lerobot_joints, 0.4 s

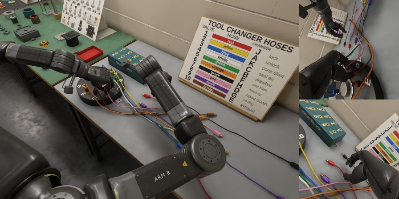R joints 83 36 -68 99 51 -84 55, 577 -137 81, 0 0 -100, 100 4 0, 26, tips 15 26 124, 24 67 126, 7 67 125, -10 40 66, -21 39 60. L joints 97 43 -92 118 59 -57 22, 489 73 68, 30 12 -95, -54 84 -6, 7, tips 13 -33 125, 24 -55 126, 7 -54 126, -10 -43 56, -22 -42 51. Torso joints 235. Base. Camera 53 -390 645, 60 33 -73, 49 -87 0
{"right_j1.pos": 82.9, "right_j2.pos": 35.7, "right_j3.pos": -68.3, "right_j4.pos": 98.8, "right_j5.pos": 51.0, "right_j6.pos": -84.4, "right_j7.pos": 55.0, "right_grip.pos": 27, "right_thumb_x.pos": 14.9, "right_thumb_y.pos": 26.3, "right_thumb_z.pos": 124.4, "right_index_x.pos": 24.0, "right_index_y.pos": 67.3, "right_index_z.pos": 125.8, "right_middle_x.pos": 6.7, "right_middle_y.pos": 67.5, "right_middle_z.pos": 125.4, "right_ring_x.pos": -9.9, "right_ring_y.pos": 40.0, "right_ring_z.pos": 65.8, "right_little_x.pos": -20.9, "right_little_y.pos": 39.2, "right_little_z.pos": 59.7, "left_j1.pos": 96.8, "left_j2.pos": 43.1, "left_j3.pos": -91.6, "left_j4.pos": 118.5, "left_j5.pos": 58.7, "left_j6.pos": -56.7, "left_j7.pos": 22.3, "left_grip.pos": 7, "left_thumb_x.pos": 13.0, "left_thumb_y.pos": -32.7, "left_thumb_z.pos": 125.2, "left_index_x.pos": 24.4, "left_index_y.pos": -54.6, "left_index_z.pos": 126.5, "left_middle_x.pos": 7.1, "left_middle_y.pos": -54.2, "left_middle_z.pos": 125.8, "left_ring_x.pos": -9.8, "left_ring_y.pos": -42.7, "left_ring_z.pos": 55.7, "left_little_x.pos": -22.0, "left_little_y.pos": -41.9, "left_little_z.pos": 50.6, "t1.pos": 234.8, "forward.pos": 0.0, "left.pos": 0.0, "turn_left.pos": 0.0}

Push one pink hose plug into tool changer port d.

{"right_j1.pos": 83.0, "right_j2.pos": 35.8, "right_j3.pos": -68.3, "right_j4.pos": 99.1, "right_j5.pos": 51.1, "right_j6.pos": -84.5, "right_j7.pos": 55.1, "right_grip.pos": 27, "right_thumb_x.pos": 14.9, "right_thumb_y.pos": 26.3, "right_thumb_z.pos": 124.5, "right_index_x.pos": 23.5, "right_index_y.pos": 66.6, "right_index_z.pos": 125.4, "right_middle_x.pos": 6.3, "right_middle_y.pos": 67.0, "right_middle_z.pos": 124.9, "right_ring_x.pos": -9.9, "right_ring_y.pos": 40.0, "right_ring_z.pos": 65.9, "right_little_x.pos": -21.4, "right_little_y.pos": 39.2, "right_little_z.pos": 59.8, "left_j1.pos": 97.2, "left_j2.pos": 43.3, "left_j3.pos": -91.4, "left_j4.pos": 118.6, "left_j5.pos": 59.6, "left_j6.pos": -57.3, "left_j7.pos": 21.9, "left_grip.pos": 0, "left_thumb_x.pos": 16.8, "left_thumb_y.pos": -54.7, "left_thumb_z.pos": 118.2, "left_index_x.pos": 21.4, "left_index_y.pos": -43.5, "left_index_z.pos": 122.4, "left_middle_x.pos": 5.6, "left_middle_y.pos": -44.5, "left_middle_z.pos": 121.8, "left_ring_x.pos": -10.0, "left_ring_y.pos": -42.1, "left_ring_z.pos": 56.1, "left_little_x.pos": -21.3, "left_little_y.pos": -41.1, "left_little_z.pos": 51.2, "t1.pos": 234.7, "forward.pos": 0.0, "left.pos": -0.1, "turn_left.pos": 0.0}
